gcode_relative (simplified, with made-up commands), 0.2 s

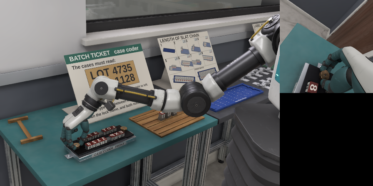R 644 -186 42, 0 0 -100, 87 49 0, 16, tips 10 30 124, 25 58 125, 7 63 125, -10 43 56, -22 42 51. Base. Camera 462 760 637, -3 -92 -38, -100 1 5

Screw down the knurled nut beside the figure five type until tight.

G91 G1 X0.0 Y0.0 Z0.0 A0.0 B0.0 C0.0 S0.0
